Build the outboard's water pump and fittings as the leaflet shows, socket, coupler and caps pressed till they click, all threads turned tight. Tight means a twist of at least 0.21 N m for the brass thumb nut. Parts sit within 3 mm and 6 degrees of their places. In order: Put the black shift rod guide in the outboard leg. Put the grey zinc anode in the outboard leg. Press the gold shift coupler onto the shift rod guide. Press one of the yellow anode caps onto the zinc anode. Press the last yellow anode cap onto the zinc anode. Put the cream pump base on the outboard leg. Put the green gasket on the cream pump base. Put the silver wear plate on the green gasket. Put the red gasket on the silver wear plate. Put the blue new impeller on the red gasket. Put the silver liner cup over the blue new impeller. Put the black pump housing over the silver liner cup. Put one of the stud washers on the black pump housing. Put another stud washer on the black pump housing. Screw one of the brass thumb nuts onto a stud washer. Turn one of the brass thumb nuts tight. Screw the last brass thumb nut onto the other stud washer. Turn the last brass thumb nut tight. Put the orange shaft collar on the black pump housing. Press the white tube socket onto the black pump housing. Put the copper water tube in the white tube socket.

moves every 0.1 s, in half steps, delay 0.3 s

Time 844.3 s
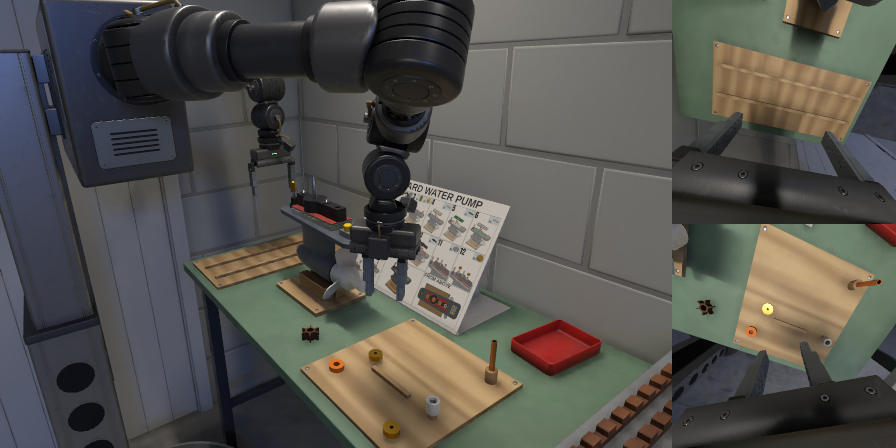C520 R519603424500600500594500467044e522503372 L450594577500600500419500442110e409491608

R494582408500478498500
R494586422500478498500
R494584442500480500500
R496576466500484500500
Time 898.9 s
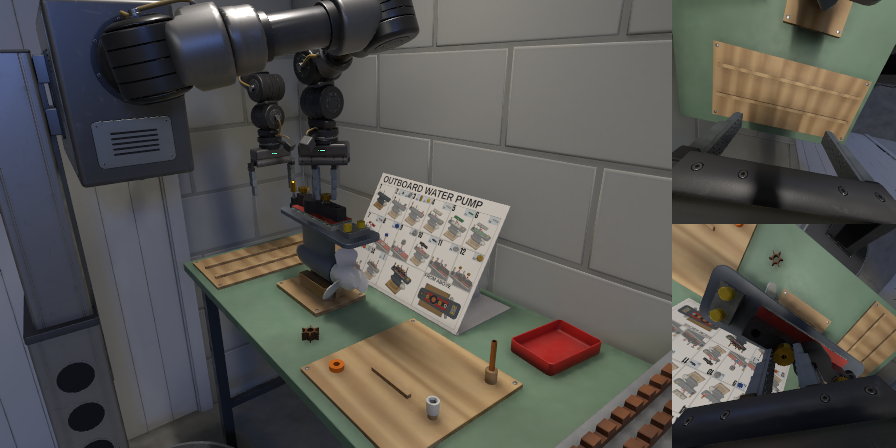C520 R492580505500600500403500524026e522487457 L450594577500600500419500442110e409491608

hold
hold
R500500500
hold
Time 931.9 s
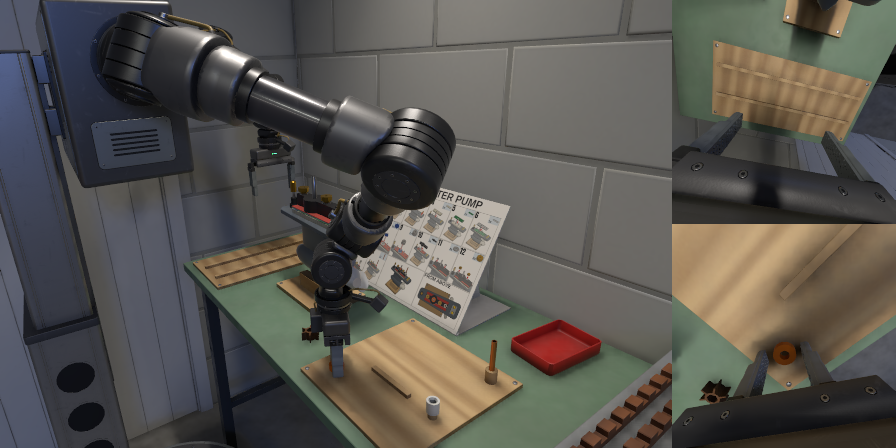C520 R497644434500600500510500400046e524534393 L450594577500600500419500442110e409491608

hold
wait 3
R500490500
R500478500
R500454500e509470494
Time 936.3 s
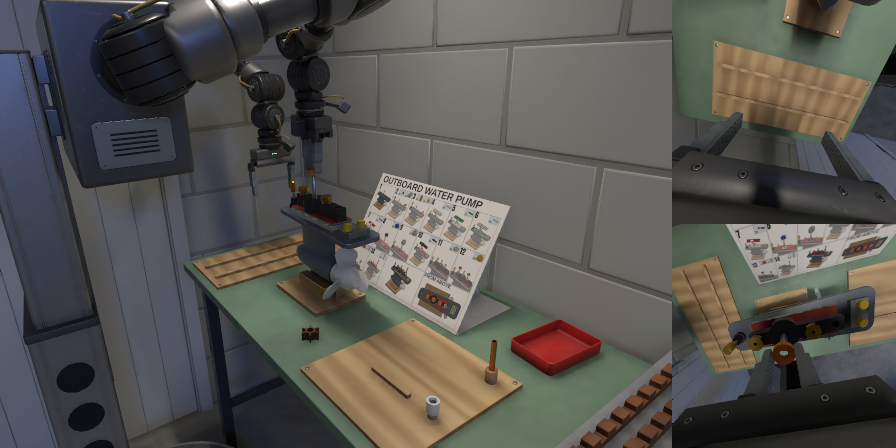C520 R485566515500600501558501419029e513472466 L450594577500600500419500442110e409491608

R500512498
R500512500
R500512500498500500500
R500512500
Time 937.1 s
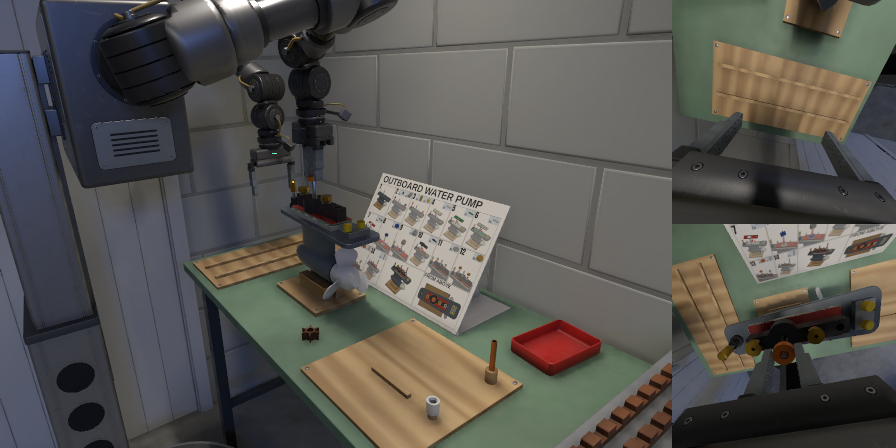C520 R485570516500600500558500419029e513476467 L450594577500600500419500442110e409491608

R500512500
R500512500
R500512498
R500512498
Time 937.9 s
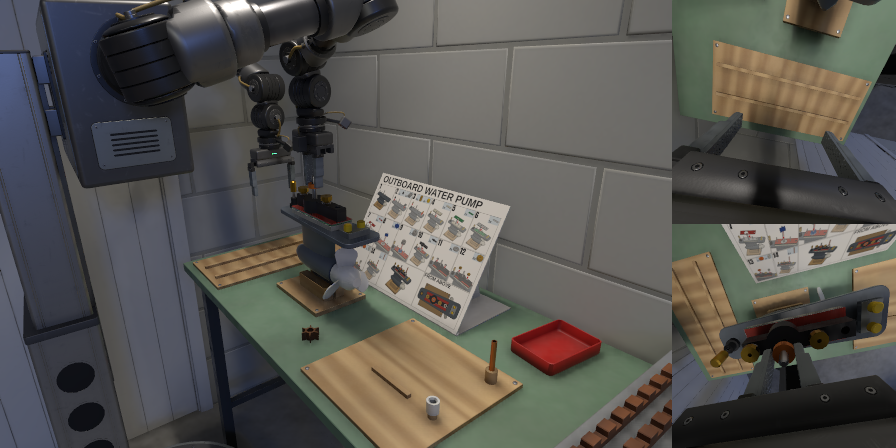C520 R485575515500600499558500419029e513479468 L450594577500600500419500442110e409491608

R500512500
R500512500
R500512500
R500512500
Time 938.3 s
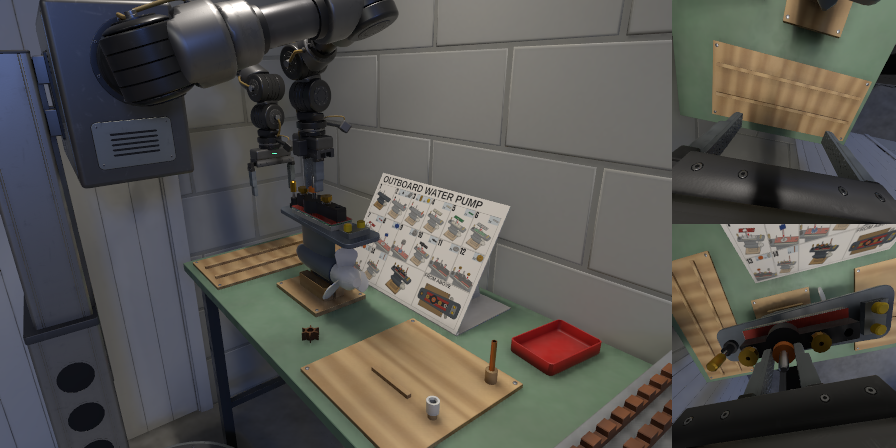C520 R485577516500600500558500419029e514481469 L450594577500600500419500442110e409491608

R500512500
R502512498
R502510498
hold
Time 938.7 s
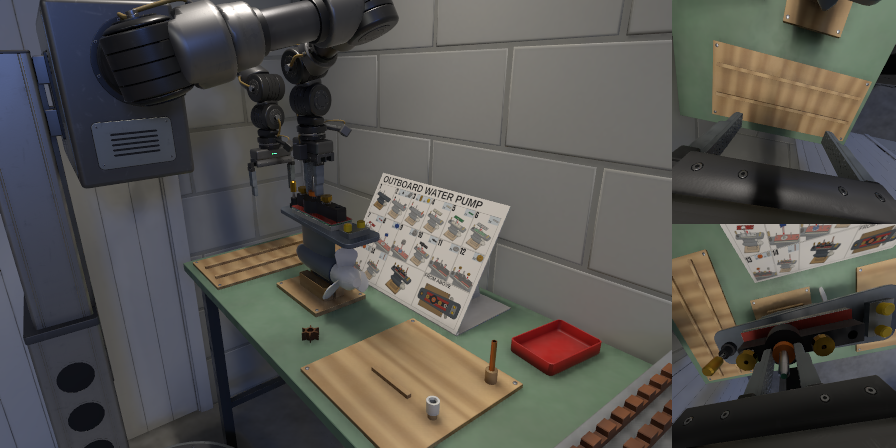C520 R485579516500600500559500419029e514483469 L450594577500600500419500442110e409491608

R500502500
hold
hold
R500500500500500500512
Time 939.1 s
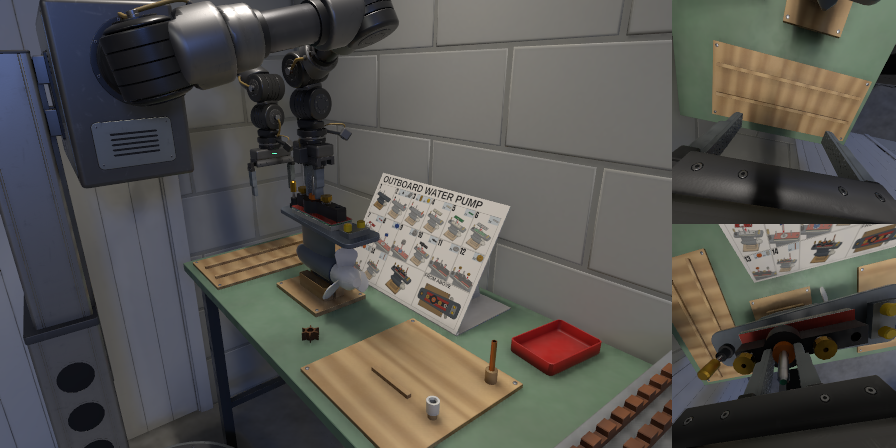C520 R485581515500600500558500419029e514484469 L450594577500600500419500442110e409491608

R500496500
R500488500
R500476500
R500456500
R502436498
R506424489e499440474
R511428472e505440460
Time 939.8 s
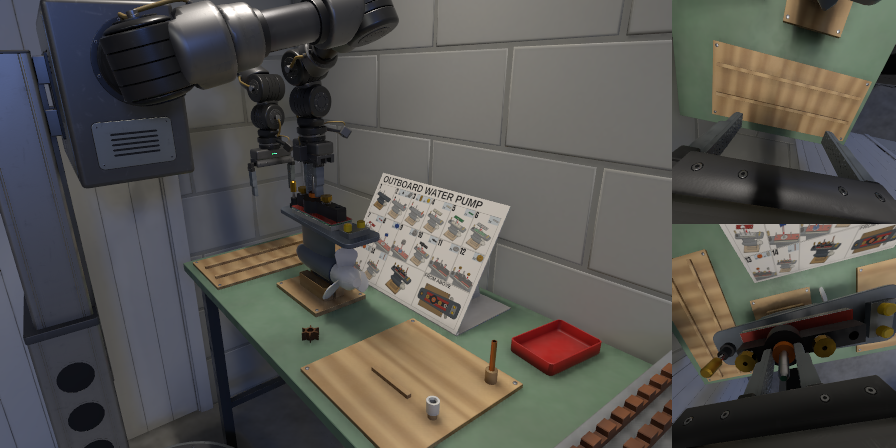C520 R485579516500600500558500419034e514483469 L450594577500600500419500442110e409491608

R522446443e521454437
R536468416e536474416
R547492398e545490401
R552510391e546502394
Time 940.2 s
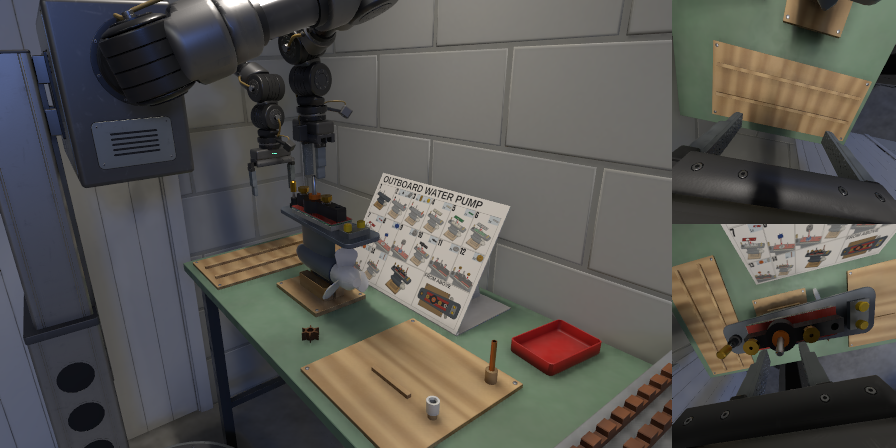C520 R486566514500600500558500419041e514473464 L450594577500600500419500442110e409491608

R550524390
R548530390500500500497
R546534392
R548538392
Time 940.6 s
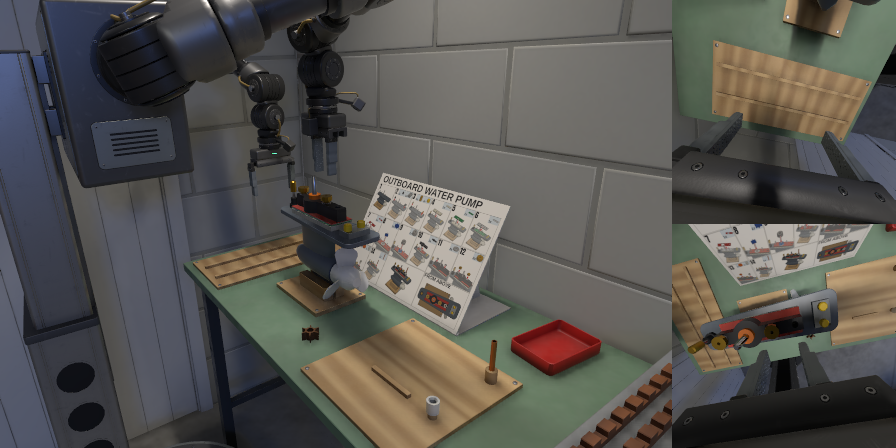C520 R494563496500600500558500419041e521470447 L450594577500600500419500442110e409491608

R546544394e520536393
R546548394e513536390
R547548396
R547550396
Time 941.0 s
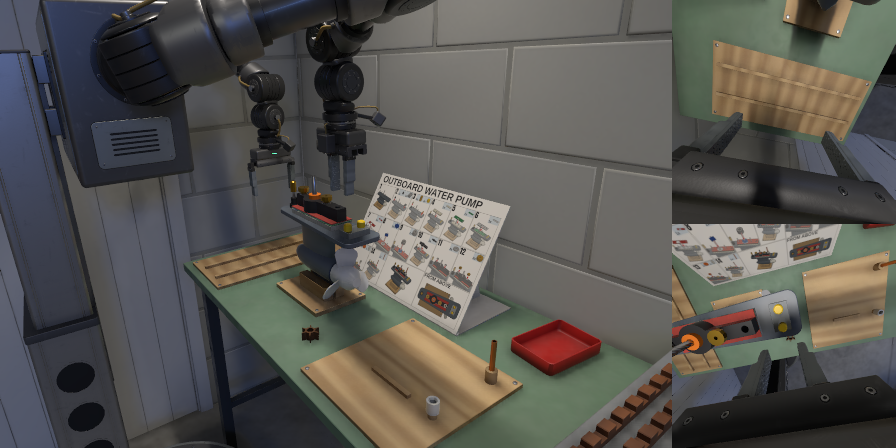C520 R503569476500600500558500419038e528475426 L450594577500600500419500442110e409491608

R545554399
R545558399
R545560401e480542398
R545562401
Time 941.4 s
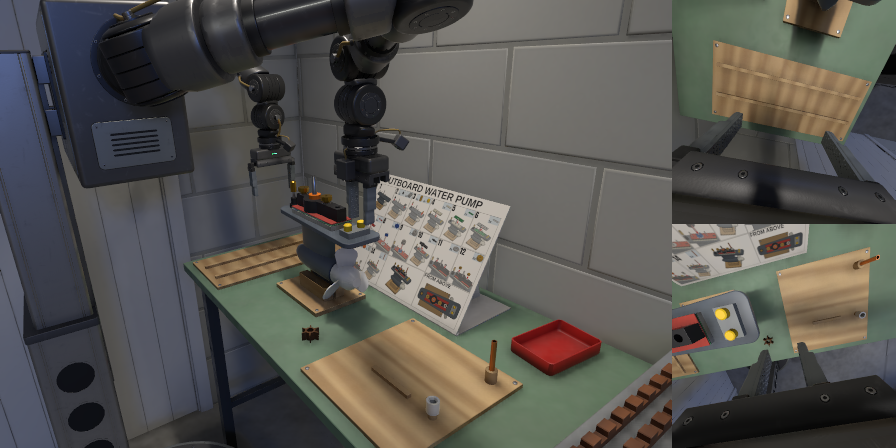C520 R512579456500600500559501419038e530483404 L450594577500600500419500442110e409491608

R542564403e469550406
R540566406e466558409 Le500498500
R540568406500502498500
R542572407
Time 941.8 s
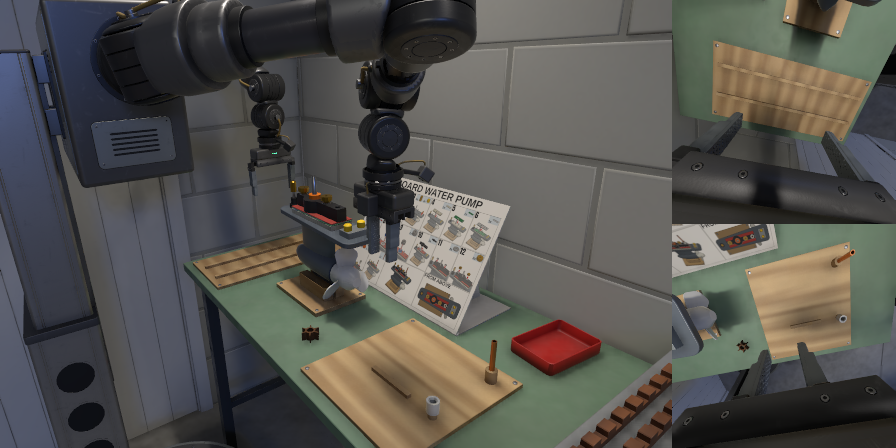C520 R520590437499600500559501419038e527492384 L450594577500600500419500442110e409491608

R541576411e466546443 Le500500500
R538582416
R533588423
R531592432
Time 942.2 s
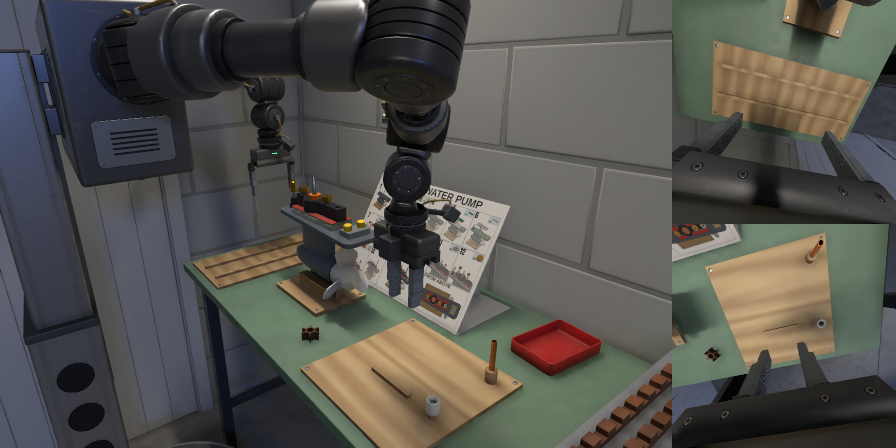C520 R528603420499600500558500419038e520501369 L450594577500600500419500442110e409491608

R522588451
R513578471e502544512
R506558489
R502538498
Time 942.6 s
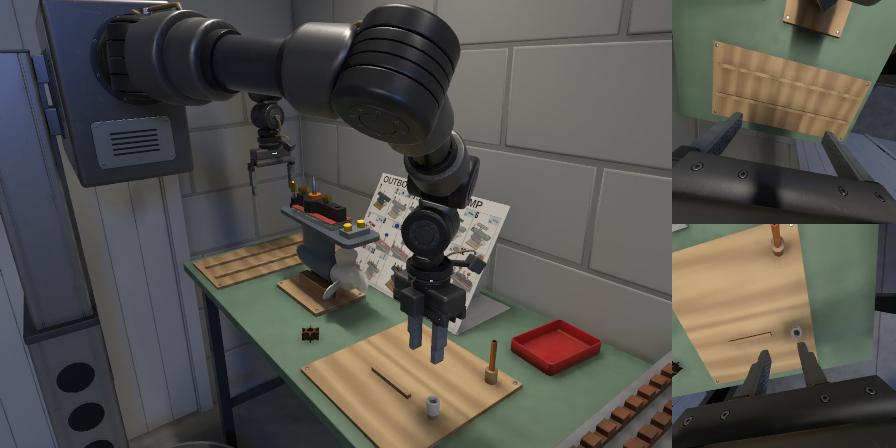C520 R535619405499600500558500419038e516509363 L450594577500600500419500442110e409491608

R500518502
hold
hold
R498500500498500500500
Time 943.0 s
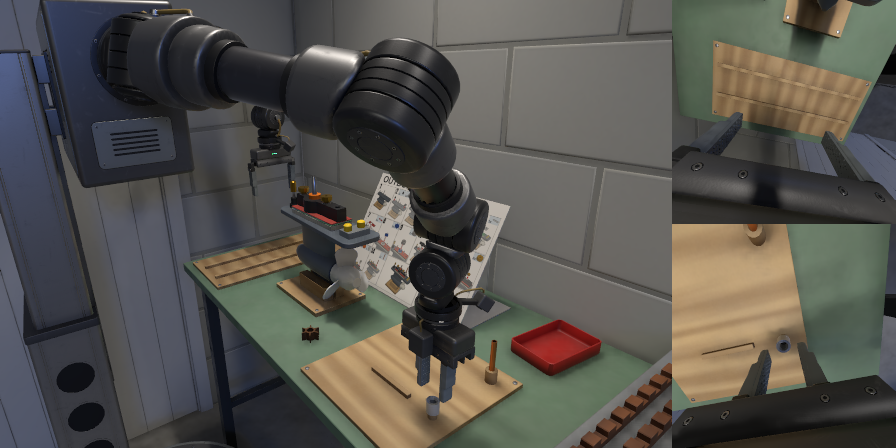C520 R537632401500600500558500419038e516516365 L450594577500600500419500442110e409491608

hold
hold
R500498500
R500500500
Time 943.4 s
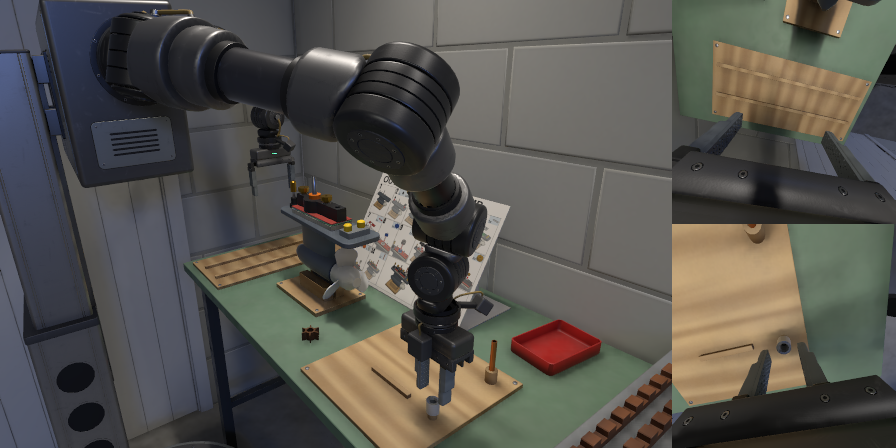C520 R537633401500600500558500419038e517516365 L450594577500600500419500442110e409491608

R502506500
R502510500
R500512500
R498512500
R498512500
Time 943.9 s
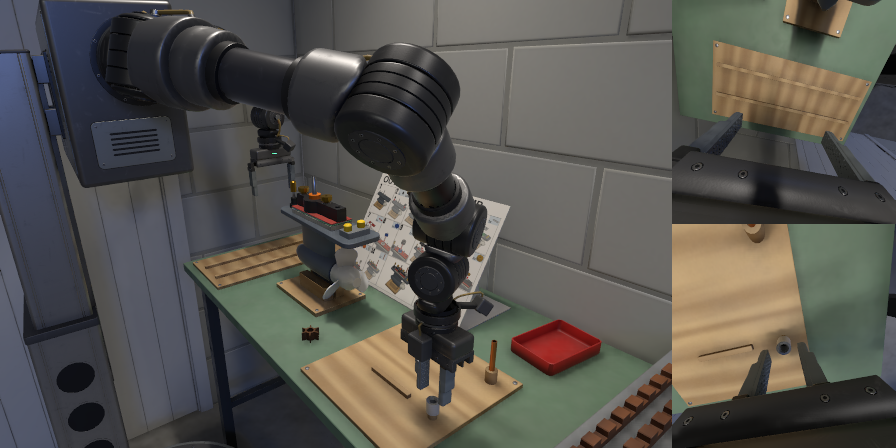C520 R537633401500600500558500418038e517517366 L450594577500600500419500442110e409491608

R500512500
R500512500
R500514500
R500512500
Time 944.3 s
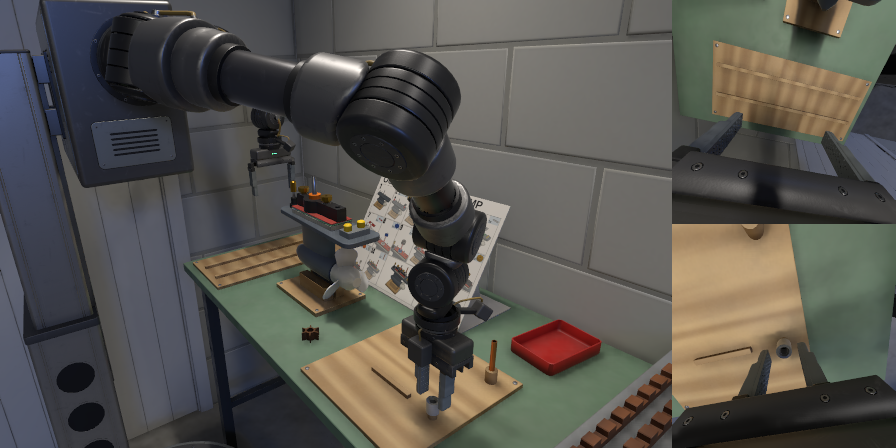C520 R537635401500600499558500419038e517518367 L450594577500600500419500442110e409491608

R500512500
R500512500
R500510500
hold
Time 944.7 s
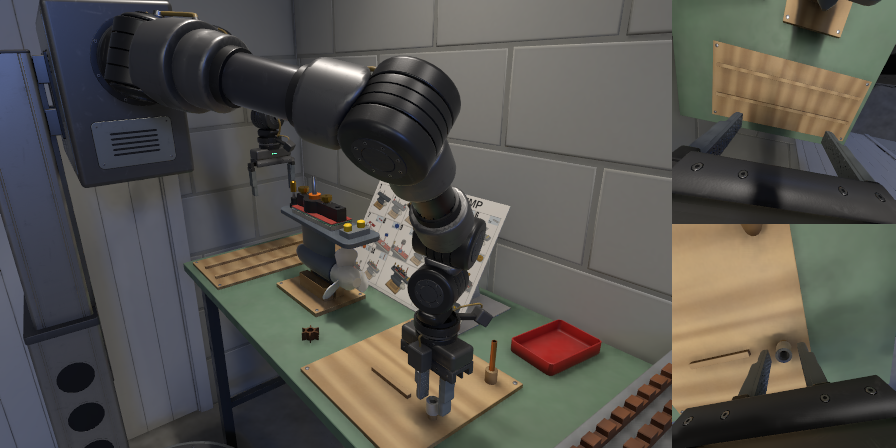C520 R537638401500600499558500418038e518519368 L450594577500600500419500442110e409491608

hold
R500500500
R500500500502500500474
hold
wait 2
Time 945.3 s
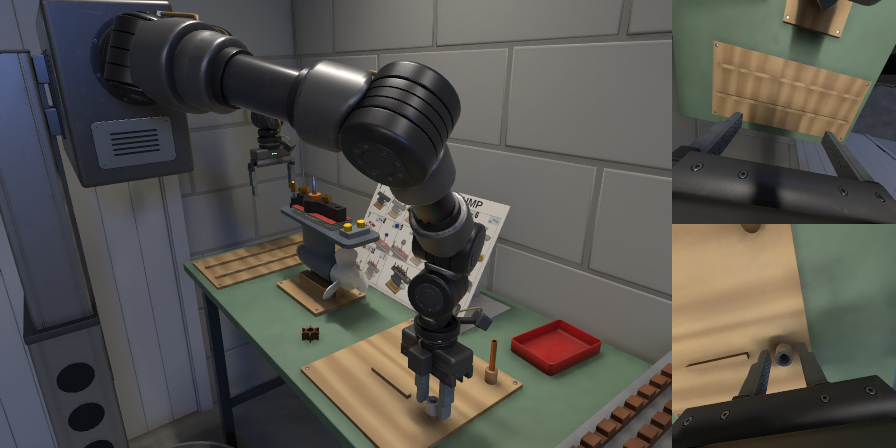C520 R537640401500600500558500419038e518521369 L450594577500600500419500442110e409491608

hold
hold
hold
hold
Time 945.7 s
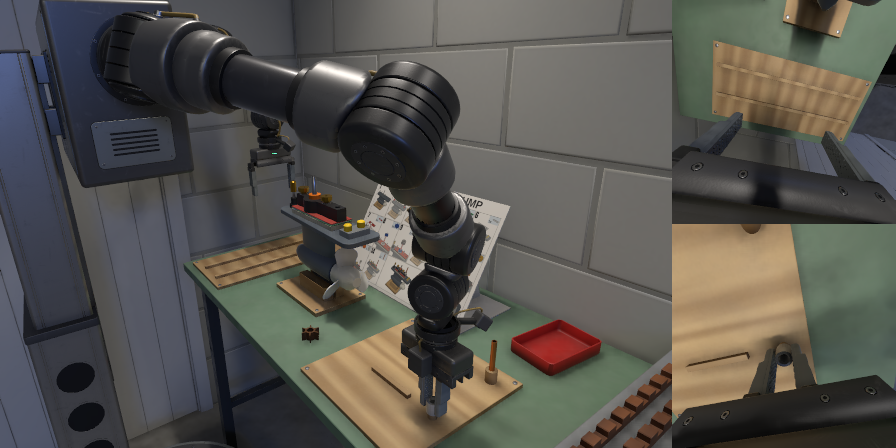C520 R537640401500600500558500419021e518521368 L450594577500600500419500442110e409491608

R500490500
R498478500
R497460507
R493444517
R485430539
R476424559
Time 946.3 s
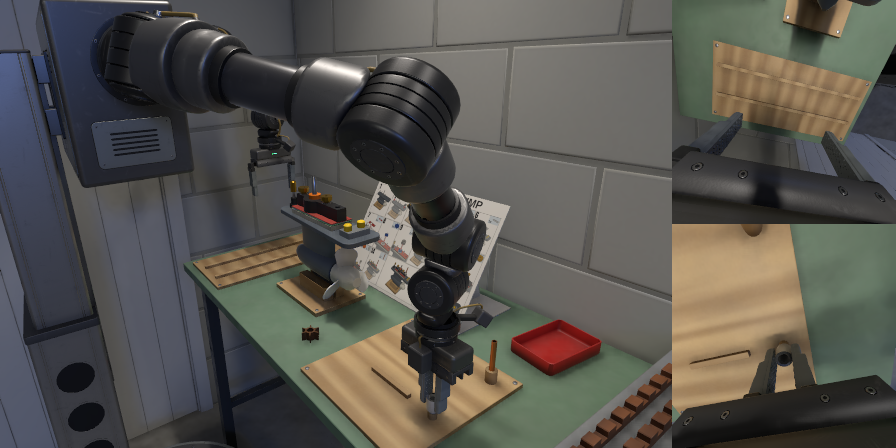C520 R537637401500600500558500418021e517520367 L450594577500600500419500442110e409491608

R471420576
R468422585
R465424589e531470549
R463428592e534470557
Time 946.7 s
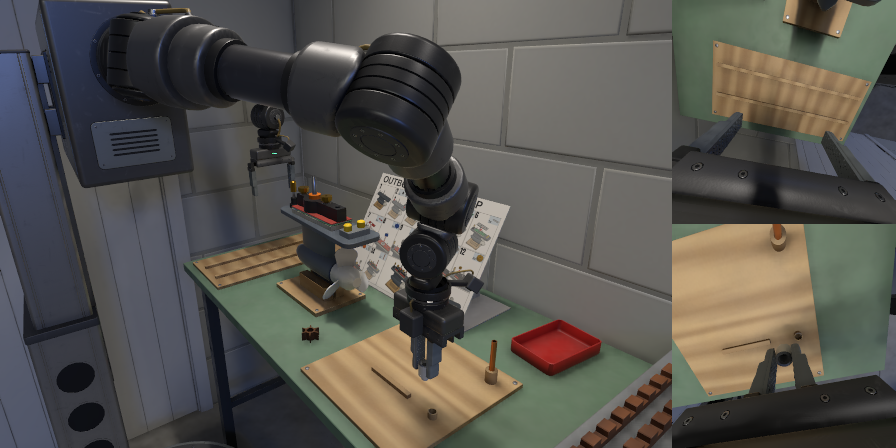C520 R534624409500600501558500419021e517514365 L450594577500600500419500442110e409491608

R461430592
R462434594
R462434596
R462436594
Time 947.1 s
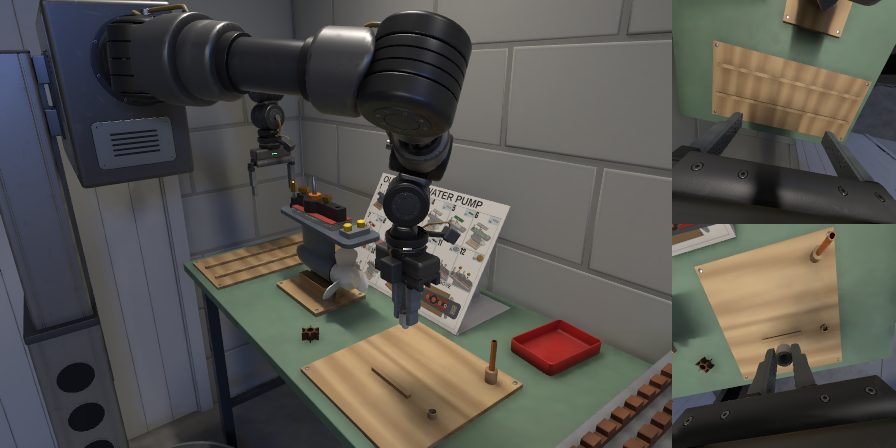C520 R526608428500600500558500418021e523508375 L450594577500600500419500442110e409491608

R460436596e530462600 Le500498500
R460440596e525446609
R461440598e519440617
R461440598e510444614
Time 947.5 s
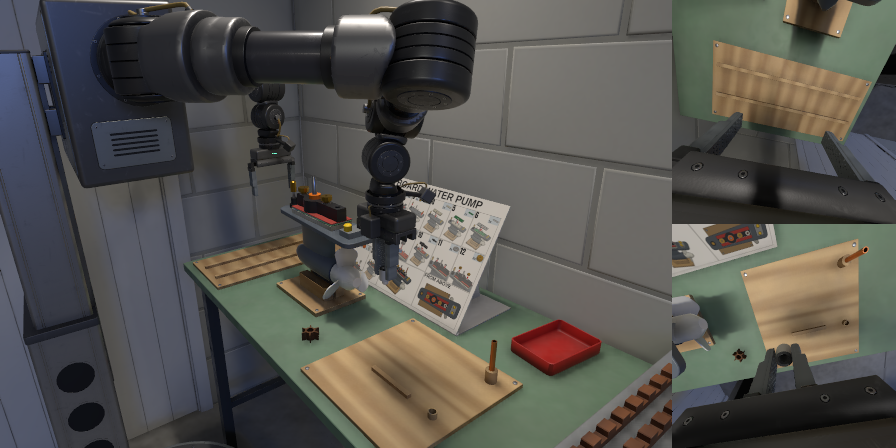C520 R520597443500600500558500418021e528504387 L450594577500600500419500442110e409491608

R459442601e502434615
R459444601e494432615
R461448600
R459450603
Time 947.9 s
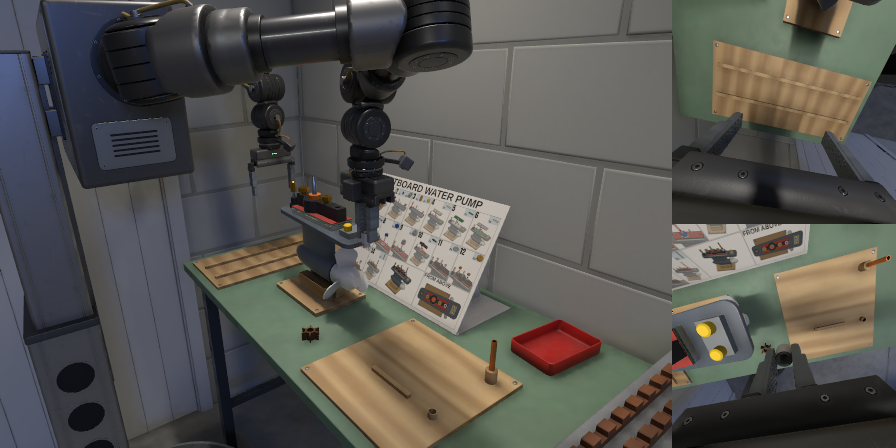C520 R512585464500600500558500418021e532491413 L450594577500600500419500442110e409491607

R459458601
R462468594
R469486579
R476500559
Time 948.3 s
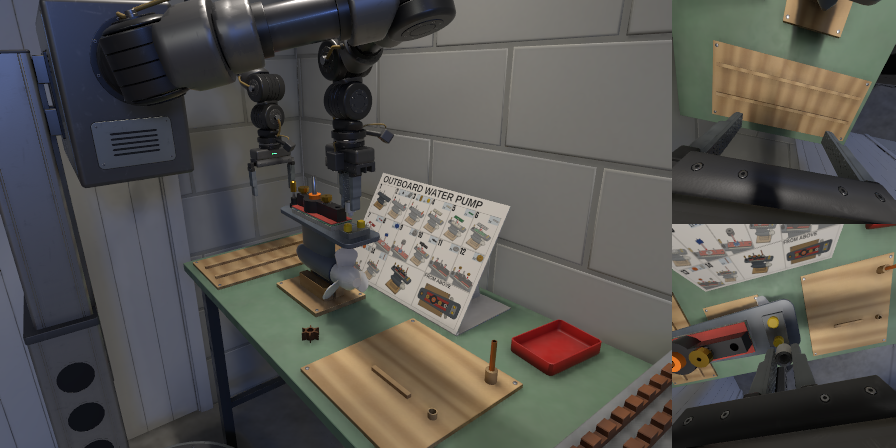C520 R505576481500600500558500418021e530483429 L450594577500600500419500442110e409491607

R486514533
R494520513
R500516502
hold
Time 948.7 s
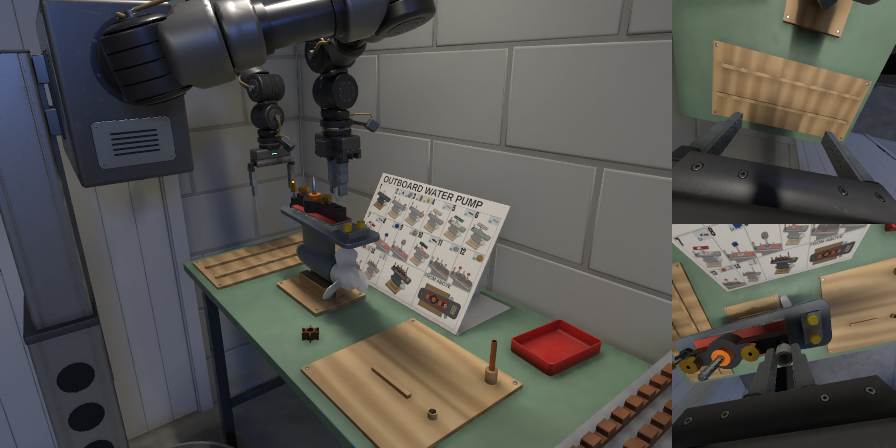C520 R499574495500600500558500418021e526481444 L450594577500600500419500442110e409491607

hold
hold
hold
hold
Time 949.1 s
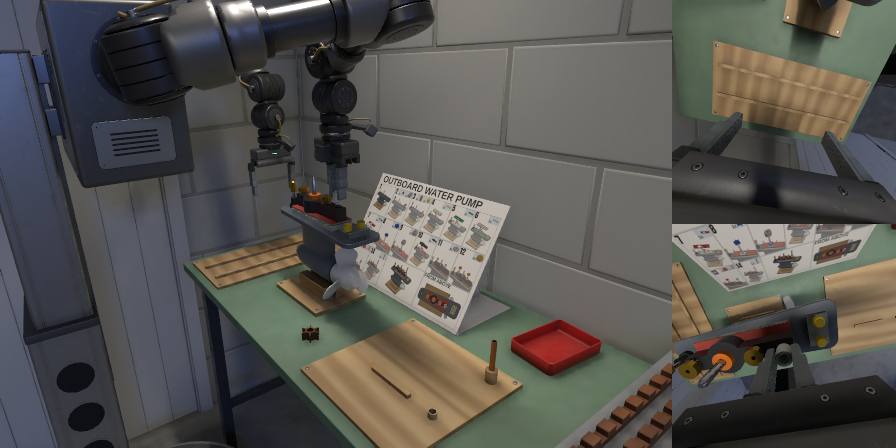C520 R499576496500600500558500418021e525484447 L450594577500600500419500442110e409491607

R500502500
R500504500
R498508500
R498508500
R500510500
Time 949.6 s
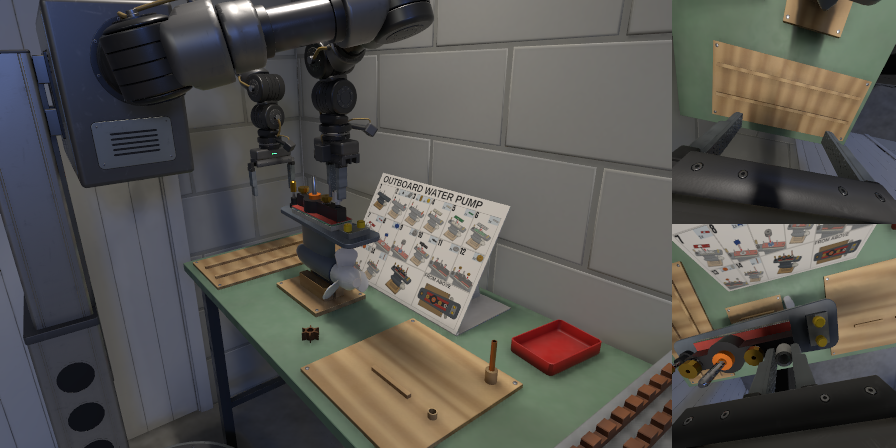C520 R499577496500600500558500418021e525484447 L450594577500600500419500442110e409491608

R500510500
R500512498
R500512500
R500510500
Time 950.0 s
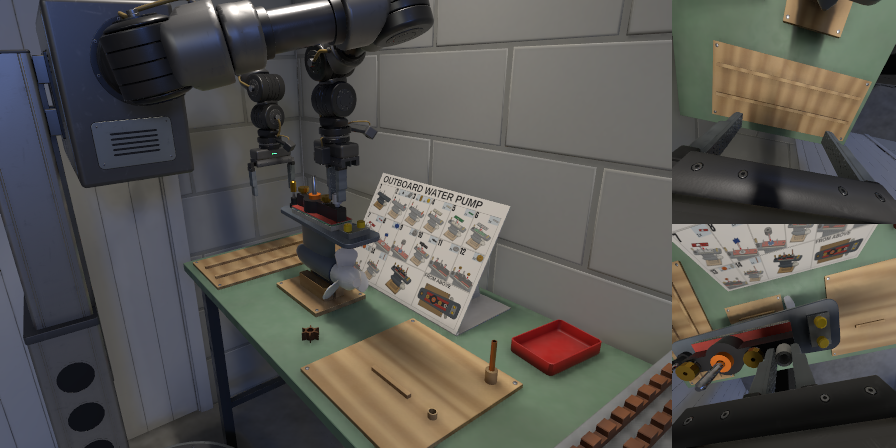C520 R499578496500600500558500418021e526485447 L450594577500600500419500442110e409491608

R500510500
R500512500
R500516500
R500520500
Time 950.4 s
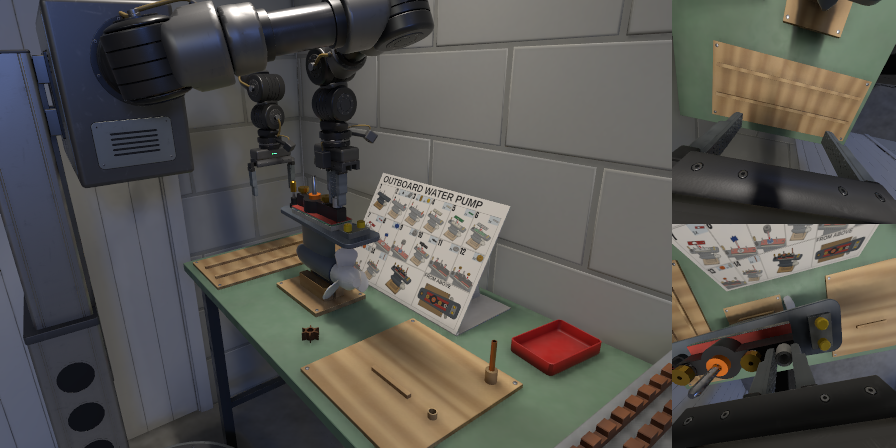C520 R499580496500600500558500418021e526486447 L450594577500600500419500442110e409491607

R500524500
R502500502
R500498502
hold
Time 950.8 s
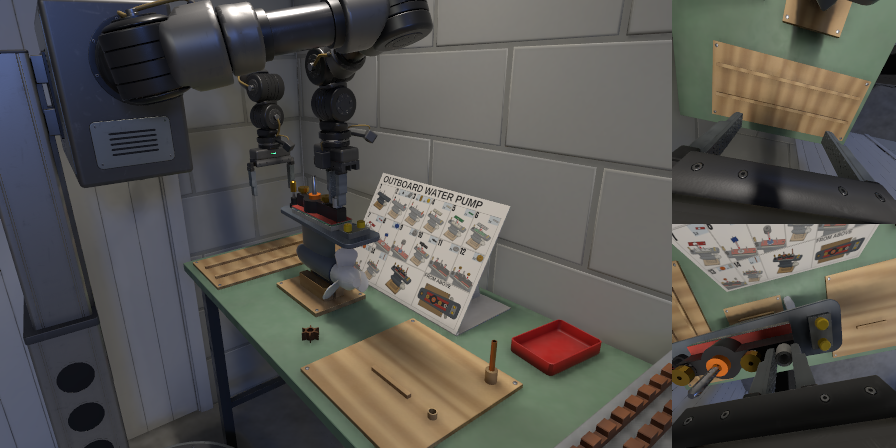C520 R499580496501600500558500418021e526487448 L450594577501600500419500442110e409491607

hold
hold
hold
R500500500
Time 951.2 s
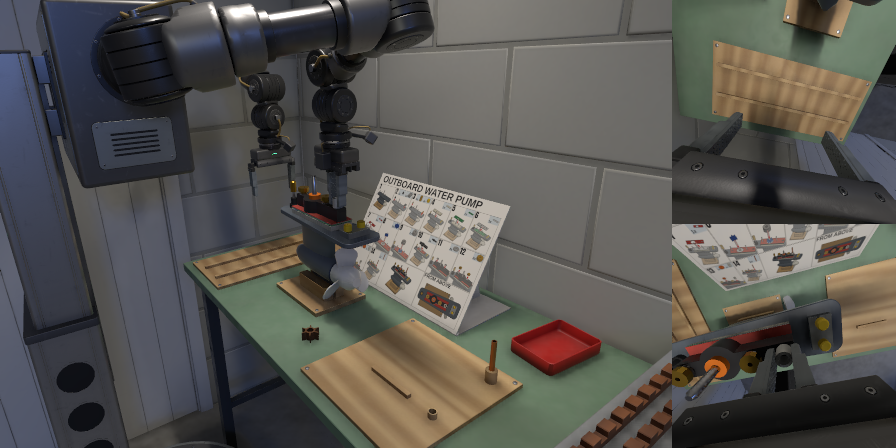C520 R499581496500600500558500419021e526487448 L450594577500600500419500442110e409491607

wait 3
R500500500500500500510
R500500500500500500509
R500498500
hold
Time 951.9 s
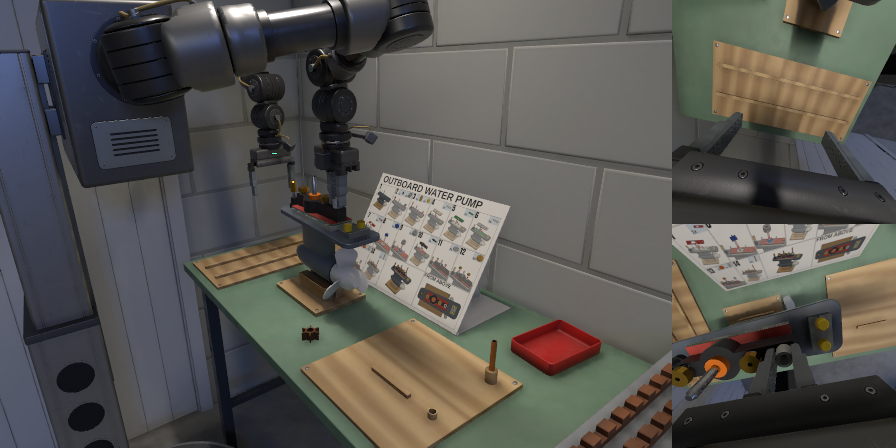C520 R499581496500600500558500419021e526487448 L450594577500600500419500442110e409491608

hold
R500492500
R500482500e496474499
R503462495e492446491
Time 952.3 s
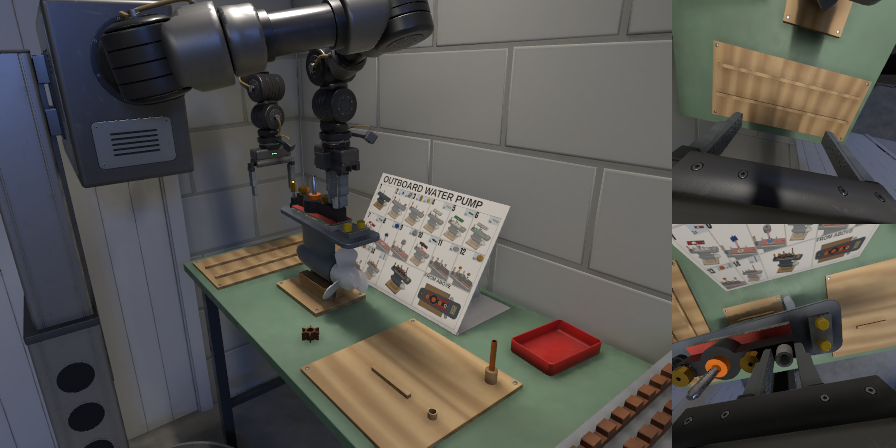C520 R499580496500600500558500419030e526487447 L450594577500600500419500442110e409491608

R508444488e493438481
R527442469e502448453
R549454447e513466425
R570480425e519486403
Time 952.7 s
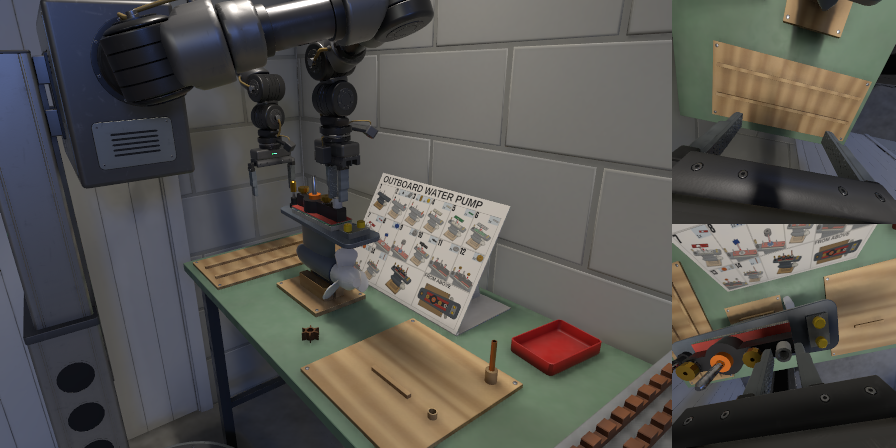C520 R499576496500600500558500419030e525482447 L450594577500600500419500442110e409491608

R582502412500500502496e522504393
R585520408
R586530410
R582540410
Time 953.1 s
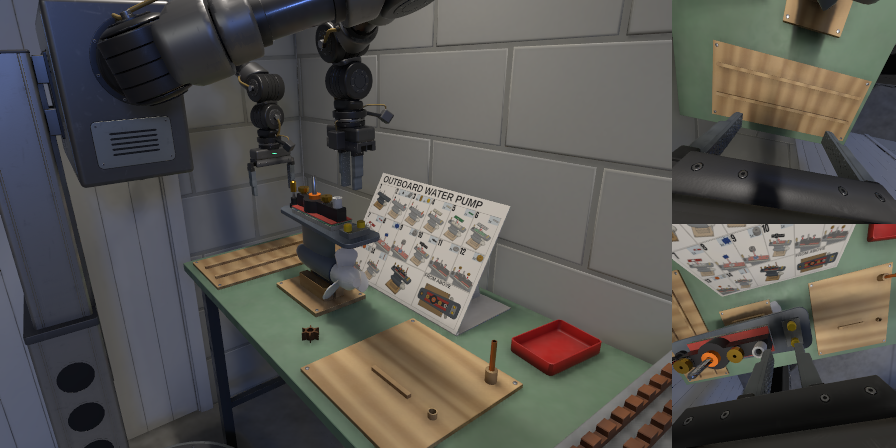C520 R509569486500600500558500419030e527475435 L450594577501600500419500442110e409491608

R582544412
R580550413e502532418
R580552415500500498500
R579554417
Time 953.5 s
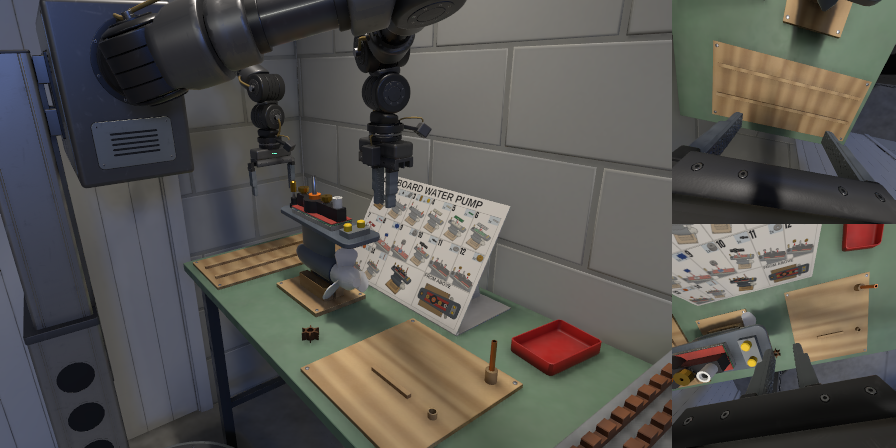C520 R525575469499600500558501419026e530480415 L450594577500600500419500442110e409491608

R577558417
R577562417
R575564420500500498500e496550452
R575566420
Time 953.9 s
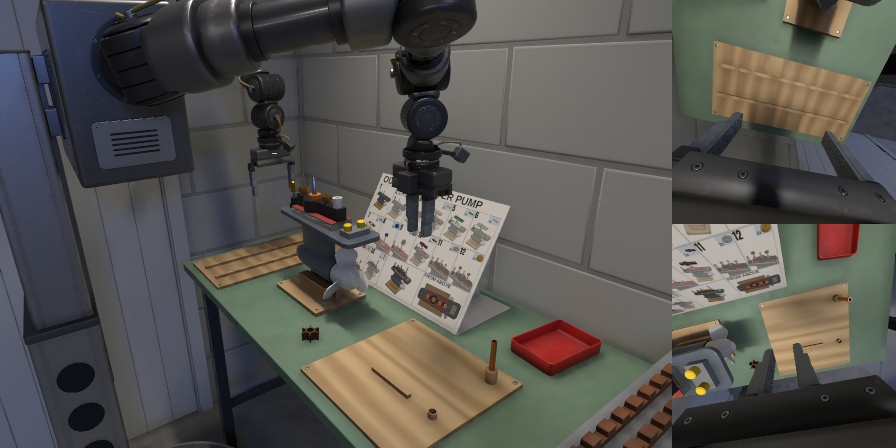C520 R542586451499600500558501419026e530488398 L450594577500600500419500442110e409491608

R573570420
R572576424
R567578431e499558494
R555578442e500560502
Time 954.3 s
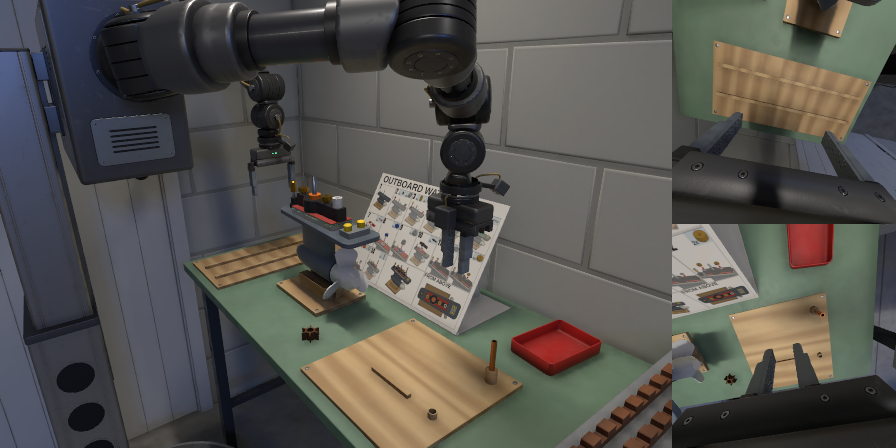C520 R554597437499600500558500419026e529495392 L450594577500600500419500442110e409490607

R539576457e499556508
R522560478500500498500
R509544492
R502524502
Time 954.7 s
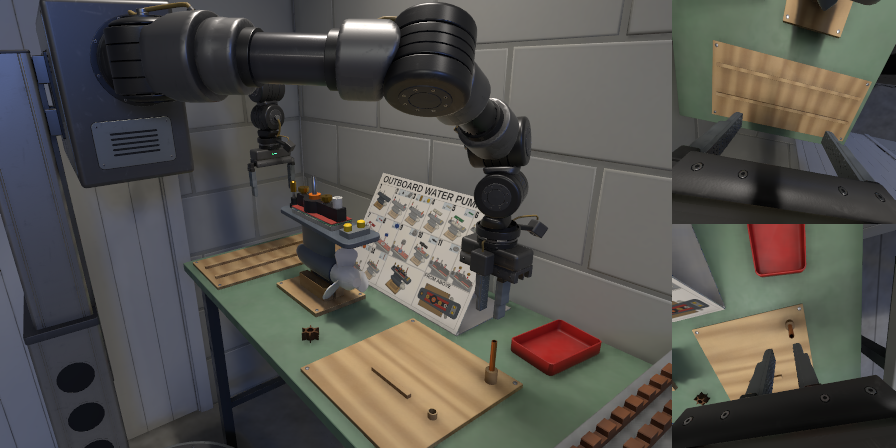C520 R567614424499600500558500419026e529508391 L450594577501600500419500442110e409491608

hold
hold
hold
hold
